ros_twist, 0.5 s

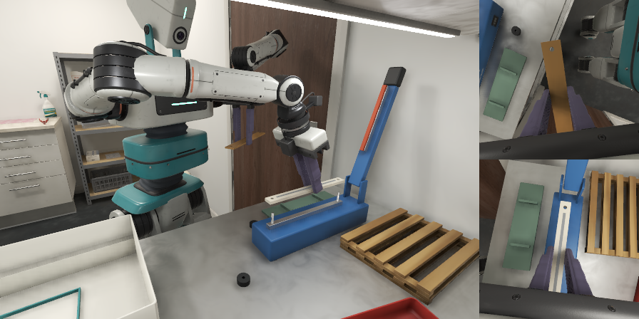R 562 51 141, 16 38 -91, 92 -40 0, 21. L 289 121 207, 0 0 -100, -99 -17 0, 31. Base. Camera 759 -511 398, -58 75 -31, 79 61 -1

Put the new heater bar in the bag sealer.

right_twist: {linear: {x: 0.010, y: -0.009, z: -0.017}, angular: {x: 0.00, y: -0.01, z: -0.01}}
right_gripper: {position: 0.012}
left_twist: {linear: {x: 0.000, y: 0.000, z: 0.000}, angular: {x: 0.00, y: 0.00, z: 0.00}}
left_gripper: {position: 0.022}
cmd_vel: {linear: {x: 0.000, y: 0.000}, angular: {z: 0.000}}
